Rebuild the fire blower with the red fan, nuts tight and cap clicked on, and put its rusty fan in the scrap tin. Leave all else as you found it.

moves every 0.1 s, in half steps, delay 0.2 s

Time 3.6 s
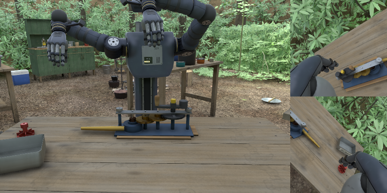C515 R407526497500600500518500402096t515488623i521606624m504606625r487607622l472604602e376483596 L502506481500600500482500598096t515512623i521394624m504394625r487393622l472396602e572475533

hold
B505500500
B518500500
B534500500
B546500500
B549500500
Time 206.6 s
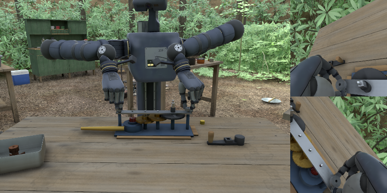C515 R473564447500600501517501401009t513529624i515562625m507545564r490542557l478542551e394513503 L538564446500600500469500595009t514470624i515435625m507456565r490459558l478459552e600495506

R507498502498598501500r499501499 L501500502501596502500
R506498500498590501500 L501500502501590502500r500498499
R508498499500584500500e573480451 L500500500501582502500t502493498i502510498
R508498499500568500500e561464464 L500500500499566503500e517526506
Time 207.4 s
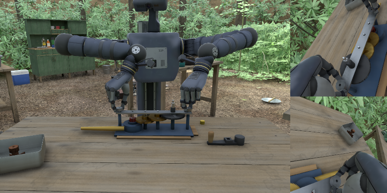C515 R473564448499600500424500435010t513529624i515563626m507545563r489543556l478542551e416507486 L538564446500600500565500576010t514471624i515436625m507455563r490457556l478458551e616503514

Lt502487497i502511497
R507498495499490498500t505510498i502490497 L500498500500488500500t501493498i501507498
R507498495499460498500t501502500i500498500 L500500500500460500500t500499500i500501500
R505498496499432498500t500499500i500501500 L501500502502432499500t500502500i500499500e480474493
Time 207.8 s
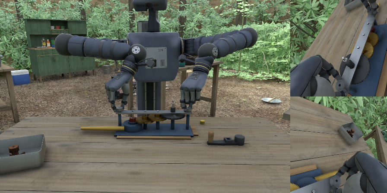C515 R473564448499600501426500433010t513529624i515563626m507545563r489543556l478542551e416507486 L538564446500600500563500578010t514471624i515436625m507455563r490457556l478458551e615502514

R506498498499414498500t501498500i500502500 L501500502501414497500t501503500i500497500
R502500499499404498500t501497499i500502499e428506557 L502500499499404498500t501504500i500497500
R500500500499396498500t501494500i500506500m500500502r500499501l500499501 L501500497499396498500t500504500i500498500
R499500503499390498500t501495500m500501504r500500503l500500503 L500498500499390498500i500499500
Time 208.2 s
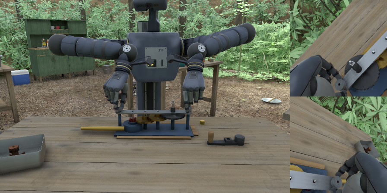C515 R474564447499600501475501403014t513527624i515566626m507545563r489543556l478542551e403508495 L538564446500600501510499600015t514474624i515432625m507455563r490457556l478458551e609496511

R497500503499398498500t501498501i500503500m500500506r500499504l501498505e446508561 L497500499499398498500i500499500m500501504r500502503l501502502
R498500501499408496500t501501500m499500506r500498507l501499503 L497500499499408498500t501501500i500499500m500500506r500501503l500501503
R502498499501414497500t501501500m499499504l501498504 L500500500500414500500i500499500m500500506r500502506l500502505
R502498499499418498500m500500502r500499504l501499504 L501500502500418500500m500500506r500501505l500501503
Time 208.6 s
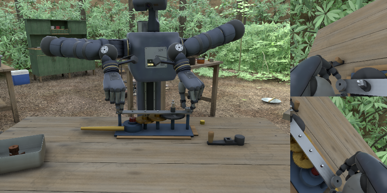C515 R474564448499600501547501412020t514523624i515571626m507545569r490541561l478540555e391510507 L538564446500600500440500580018t514476624i515431625m507456567r490458559l478460553e592495503

R501498497499422498500m500500502e500504500 L501502502502420499500m500501504r500500504
R499500498499420498500r500500501 L500500500502420499500m499501504r500500502l501500502
R500498500499414498500m500500502r500500501e518530474 L500500500501416497500r500500502
R500500500500410500500e527546464 L500500500499412498500e441548486
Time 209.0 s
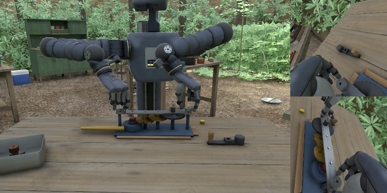C515 R474564447499600500588501453020t514523624i515571626m506545572r490540565l479539559e391511507 L538563446500600500405499532018t515477624i515430625m506456573r490459564l478461557e579499499

R501502502500400500500m500499501 L500502500500404500500r500501502l500500502e436540490
R502502499500394500500t501501501i500496500m500499502 L504504500502396499500t500499500i500503500e418508499
R502498499499406498500t501510501i501488500 L502500499501406497500t500490500i500511500e416490508
R501498502500424500500t500512500 L500496500499426498500t500489500i500511500e429492510
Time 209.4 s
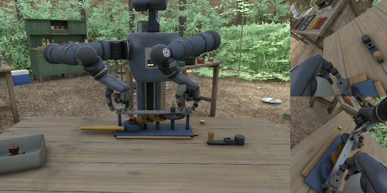C515 R474564447500600500598500522019t515523624i515570626m506544573r490540566l479539559e399518497 L538564446500600501407501462018t515476624i515430625m506457574r490460566l479461559e564505497

R501500502500450500500t500506499 L500496500498452501500t500491500i500506499e450494508
R501500502501502502500t500504498i501493498 L502498499498504501500t501497499i501505498r500499499e493482505
R500500500501556502500t501511497i502487496m500500497r500500498l500500498 L502500499501556502500t503491497i502511496m500500497r500500497l500500498e539472500
R498500501498592501500t501518494i503482493r500500497 L503498501501592502500t503485495i503518494e573472496
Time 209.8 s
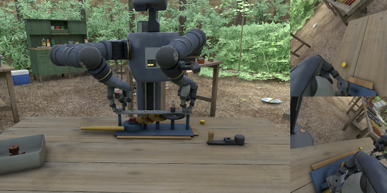C515 R474564447500600501585500552010t515528625i516563626m506544575r490540566l479539559e406519492 L538564446501600501424501436010t514471625i515436626m506456574r490460566l479461560e554502498

R498500501498606501500t503519494i503481493m500500497l501500497 L500498500499606503500m500500497r500500497l501500497e590486496
R500500500500604500500m500500497r500500497 L499498496498604501500t502483495i503518494m500500497r500500497e589500498
R500500500499596498500m500500497r500500497l501501497 L499496496498596501500t502484495m500500497r500500497l501499498
R500498500499592498500m500500497r500500497 L499496496499590503500m500500497r500500497l500500498
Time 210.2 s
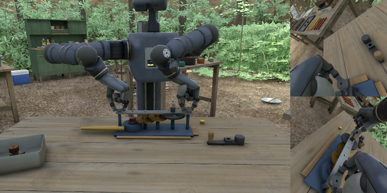C515 R474564447499600501599501485009t513529624i517562626m506544571r490540563l479539556e394516503 L539564446500600501400500501009t515470624i515437625m506456571r491460562l479461556e571499498

R501498502499588498500t505518495m500500497r500500497l500500498 L497496497501586502500m500500497r500500497l500500498
R503500501498586501500m500500497r500501497l500500498 L497496497500584500500e568488517
R501500502498588501500 L495496498499588503500m500500497r500499498l500499498
R501498502500590500500t506519495m500500497r500501498l500501498 L495496498499590503500
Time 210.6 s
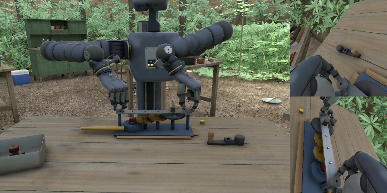C515 R474564447499600501570501428009t513529624i517562626m506544567r490540559l479540553e390514508 L539564446501600501420500560009t514470624i515436626m506456567r491460559l479460554e585495501

R503500501500596500500 L495496498499596503500m500500497r499499498l500499498
R504500500498604501500 L494496500501604502500
R504498500498608501500t506519494m500501498r500501499l500501499 L494496500501606502500
R504498500498602501500 L494498500501602504500t504485496m500499499r500498499l500499499
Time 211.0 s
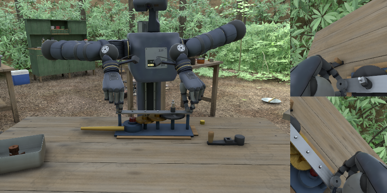C515 R473564447500600501507501400009t513529625i517562626m506544564r490541557l478541552e396513501 L539564446501600501478499598009t513470624i515436626m506456563r490459557l479459552e602495507

R504498500498594501500 L493496503500596504500
R504498500498586501500t508519494r499502499e574492446 L493496503500588504500
R504498500498576501500t507516496i501485495r500501499e565470458 L493496503501576504500t504487496i502516495e526524512
R504498500498526501500t503507498i500493498e531450486 L493496503501526504500t502494499i501507499e505500502
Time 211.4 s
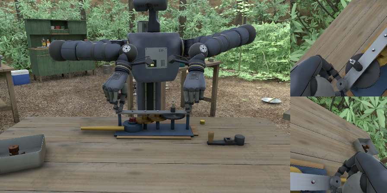C515 R473564447500600501441501419009t513529624i517562626m506545562r490542556l478542551e410513489 L539564445501600500546499589009t513470624i515436626m506455563r490457556l478458551e614500513

R504498499498468501500t500499500i501500500r500499501e482458515 L493498505501468502500t500501500i500499500e488476496
R500498500499428498500t499498500i501501500 L494498507500428500500t500501500i500498500e474478488
R500498500501408497500t500497500i501502500 L494498502500408500500t501503500i500497500e460482479
R500500500500400500500t499496500i500503500 L497500499500398500500t500504500i500497500
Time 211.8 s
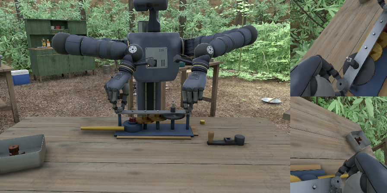C515 R474564447500600500450500413012t513528625i516565626m507545562r490542556l478542551e409506491 L538564446500600500537500593012t513471624i515433626m506455562r490457556l478458551e613498513

R501500502499392498500t501494500i500506499m500499504r500499502l500499503 L501500497500390500500t501505500i500495499m500501504r500502504l500500502
R501500502499392498500t501496500i499505499m500498507r500499504 L500502500502390499500i500497499m500501506r500501504l501502505
R498498501499400498500t502499500m500499508l501498505 L500500500501398497500m500500506r500503504l501503504
R497498499499410498500t501501500i499500500m500500506r500499506l501499503 L500502500501406497500t501501500m500500506r500501505l500502504
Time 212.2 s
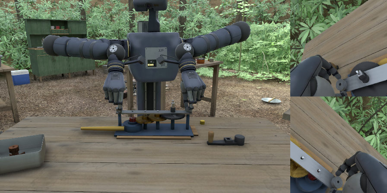C515 R474564448499600501524501403020t514522625i516570625m507544566r490541559l478541553e394510503 L538563446499600500462499593019t514476624i515429625m506456566r490459559l478459553e599496506

R501498497499414498500m500500505l500500503 L502502499499412498500i500501500m500500505l500500503
R502498499499418498500m500500502r500500504l500500503 L501502502499416498500m500501504r500499503l500500503
R500498500499418498500m500500502r500500502l500500502 L501500502502418499500m500500502r500500502
R500500500499416498500l501500502 L498500501502416499500r500500502
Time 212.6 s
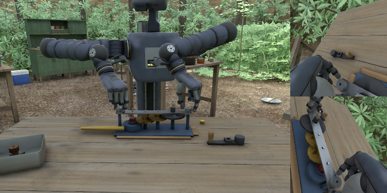C515 R474564447499600501577501436019t515523625i515571625m507543573r490540565l478540557e390512508 L538563446500600500414500551019t515477624i515429625m506457573r490460564l478461558e583497500

R500500500499412498500e524528467 L499500498500414500500m500500501l501500501e439542485
R500500500500406500500 L500502500499410498500m500500501
R502502499500398500500 L503504501502400499500e421514496
R503500501500400500500t500508500i500493500l500499500 L503502501502400499500t500493500i500507500e414490505
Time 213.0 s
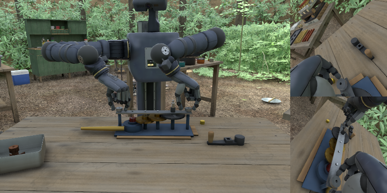C515 R474564447500600500600500495019t515523625i515570625m507543574r490540566l479540559e395517502 L538564446500600500401500489019t515477624i515429625m506457574r490460566l479461559e570505497

R501500502500416500500t500512500i500488500 L502496499499418498500t501488500i501512500e424490507
R500498500500434500500t500503499i500498499 L500496500499436498500t500496500i500505500e433498510
R500498500500458500500t501507498i501494498m500500499r500501499l500500499 L500498500498460501500t501494498i501506498m500500499r500500499l500500499
R501500502500482500500t501513496i502488496m500500497r500500497l501500497 L499498498499482503500t502487496i502511496m500500497r500500497l500500497e482502503
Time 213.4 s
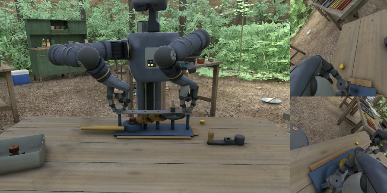C515 R474564447500600500584500555011t515528625i515565626m507543574r490540566l479539559e407518491 L538564446501600501426501433011t514472625i515435626m506457574r490460566l479461559e554504498

Rt501516495i502484495 Lt502484495i502517494
Rm500500497r500500497l501501497 Lt503487497i502513496m500500497r500500497l501500497
Rt502517495i503484495m500500497r500500497 L501498502500502500500t503486496i502515495m500500497r500500497
R500498500501524502500t502516495m500500497r500500497l500500498 L501498502500524500500t503485496i503516495m500500497r500500497l500500498e519484499
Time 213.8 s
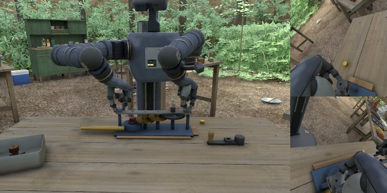C515 R474564447501600500579499561009t515530624i515564625m507543571r490540563l479539556e408518490 L538564446500600501432500427009t514470624i515435625m506457571r490460563l479461556e552504498

R500498500501556502500t502513496i502487496m500500497r500500497l500500498 L501498502500556500500m500500497r500500497l500500498e540472498
R499500503498584501500t502515496i502486496m500500497l500500498 L501498502500584500500t502484495i502516495m500500497r500500497l500500498e563470497
R499500503498602501500t504516495i502485495m500500497r500501497l500501498 L501498502500602500500m500500497l500499498e582482497
R499498503500606500500m500500497 L500498500501604502500e591498498
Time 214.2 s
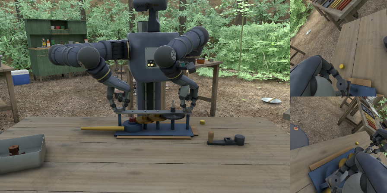C515 R474564447499600500595501530008t513530624i516563625m507544567r490540559l479540553e401518496 L538564446500600501410501456008t516470624i516436625m507457567r491460559l479461554e559500498

R501498504499600498500m500500497l500501499 L499498498499596503500t500485495m500500497r499499499l500499499
R501498504499592498500m500501498r499501499l500501499 L499498498498590501500
R501498504499586498500 L500498500498586501500e565476514
R503498503499584498500 L500498500498582501500i503517494m500498499r500499499l500499499e570490514
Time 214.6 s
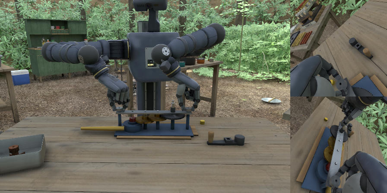C515 R474564447499600501591501459008t512530624i515562625m507544563r490541557l478541552e391515506 L538564446500600501404500527008t516469624i515435625m507456564r490459558l479459552e576496499

R503498503498584501500t506517495r500502499 L500498500499582503500
R505498502498588501500 L500498500501586502500
R505498502500592500500 L498498501500590500500t501486496r500499499
R505498502499600498500 L498498501500598500500
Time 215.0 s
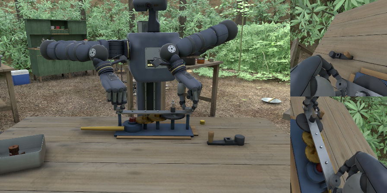C515 R473564447499600501550501414009t512530624i515562625m507544563r490543556l478541551e391513507 L538564446500600501438499578009t515469624i515436625m507455562r490459557l478458551e591494503

R507498502498608501500t507517495i502487496 L498498501501606502500
R507498502498606501500 L499498503501604502500
R506498500498598501500 L501498502499596503500
R506498498498590501500e576492441 L498498501501590502500
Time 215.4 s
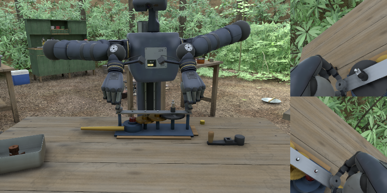C515 R473564447500600501478501402009t512530624i515563625m507544563r490543556l478541551e401513496 L538564446501600501507499600009t514469624i515436625m507455562r490458556l478458551e608496510

R507498497500582500500t508517495e573476451 L498498501501582502500
R507498497500554500500t505510498i501492498e551458470 L498498501501554502500t501491497i501510497r500499500
R505498496498496501500t501502500i500498500e511450500 L498498501501496502500t500498500i500501500r500499500
R505498496498446501500t500498500i500501500e467472525 L498498501500446500500t500501500i500498500r500501500
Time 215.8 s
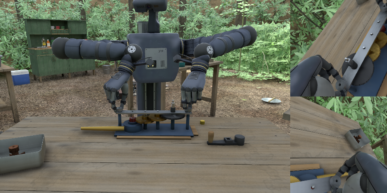C515 R473564448500600501430501429009t512530624i515564625m507544563r490543556l478541551e414508487 L538564446501600500558499581010t514470624i515436625m507455562r490458556l478458551e615502514

R502498499499416498500t501497500i500501500 L499498503499416498500t501502500i500497500r500501500e468482484
R500500500502404499500t501497500i500502500 L500500500499404498500t501503500i500497500
R500500500500398500500t501496500i500503500 L501502497500396500500t500503500i500498500
R500498500499394498500m500500502r500499501l500499501 L502500499500394500500t500502500i500498500
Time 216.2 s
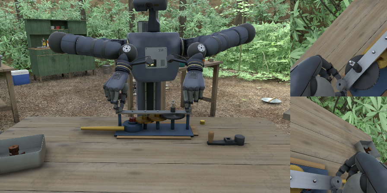C515 R474564447500600501475501403013t511527624i515566625m507544563r490543556l478541551e403506495 L538564446500600501510499600014t514472624i515432625m507455563r490458556l478458551e609498510

R498498501499400498500t502498500i500502500m500499506r500500503l500499504 L500500500499400498500t500503500i500499500m500501505r500502502l500500502
R497498499499410498500t502499500i500502500m500498507r500499504l500499503 L498500501499408498500t501502500m500501506r500501506l500501503
R497500499499414498500t502499500m499499507r500497505l501499505 L500502500501414497500t501502500m500500506r500500505l501503504e422502474
R499500498499416498500m499500502r500497504l501499504 L502502499502416499500i500499500m500500503r500500503l501502505
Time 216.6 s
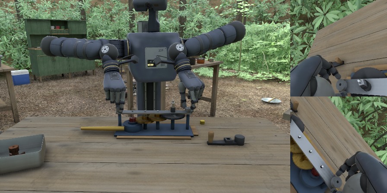C515 R474564447499600501546501411017t513524624i515569625m507543569r490542559l478540554e392510506 L538563446500600500441500581018t514475624i515430625m507456567r490460559l478459553e593496503

R502498499499418498500m500500502r500498504l501499504 L501500502502418499500m500500502r500500502l500500503
R502498499499418498500m500500502r500500502l500500502 L501500502502418499500m500500502r500500502l500500503
R502500499499416498500r500500502 L500500500500416500500r500500502
R500500500499412498500m500501502l500500501e526528467 L499500498499414498500m499500502r500500502e442544488
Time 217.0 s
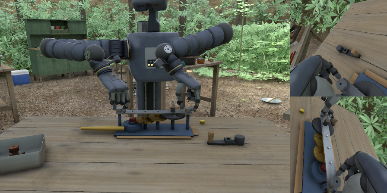C515 R474564447499600500588501453018t514523624i515570625m506542572r490539564l479539559e391512507 L538563446500600501405499532019t515476624i515429625m507456570r490460563l478460558e579499499

R500500500500404500500r500501501 L500502500501406497500m499500502r500500502l500500501e433538491
R500500500500394500500t501500501i500498500r500501501 L503506501502398499500t500499500i500501500m500501503e418508499
R502498499500404500500t501509501i501490500 L502500499499406498500t500490500i500510500e417490506
R503500501500424500500t501511500i501488500 L502496499499424498500t500489500i500511500e429494510
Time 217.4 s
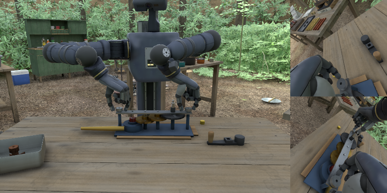C515 R474564447500600500598500521019t515523624i515570625m506543574r490540566l478539560e399517498 L538564446500600501407501464019t515476624i515429625m506456573r490460565l478461559e564505497

R501500502500446500500t500504499i500496499 L500496500500448500500t500498500i500504500e443498509
R499500503500496500500t500508497i501492497m500500498r500500498l501500498 L500498500499498503500t501495498i501504498m500500499l501500499
R500500500501550502500t501515495i502486495m500500497r500500497l501500497 L500500500499552503500t503488496i502510496m500500497r500500497l501500497e537466501
R499498503499590503500t501517495i502484495m500500497r500500497 L503500503501588502500t502484495i502516495e571474495
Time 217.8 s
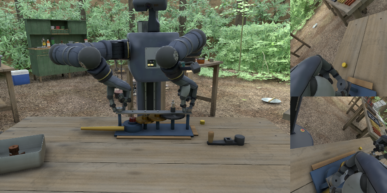C515 R474564447500600500585499553010t516528624i515563625m506544574r490540565l479539559e406517492 L538564446500600501424501435011t514471624i515435626m506457574r490460566l479461559e553502498

R501498502498606501500m500500497r500500497l501500497 L501498502500604500500t501487496i502512496m500500497r500500497l501500497e588488496
R500498500499604498500t503516495m500500497r500500497 L500496500498604501500t500486496i502513496m500500497r500500497l501500498e591500498
R500498500499596498500m500500497r500500497l500500498 L499496498499596503500t501485495i503514495m500500497l500500498
R501498502500590500500m500500497r500500497l500500498 L499496498498590501500m500500497r500500497l500500498
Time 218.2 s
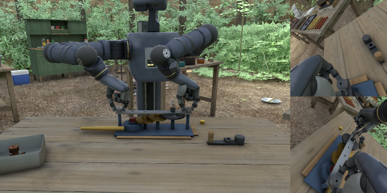C515 R474564447499600501599501486009t514529624i515563625m507544570r490540561l479539556e394515503 L538564446500600501400500499009t515470624i515436625m507456570r490460562l479461555e570499498

R501498502500584500500 L499496498500584500500t501488497i502512496m500500497l500500498
R503498501500582500500m500500497r500501498l500501498 L499496498500580500500t502487496i502515495m500500497r500499497l500499498e568490515
R503500501500584500500 L500496500501582502500m500500497
R503498501498586501500t504517495m500500497r499501498 L500498500499584503500t503485496i502516495m500500497l500499499
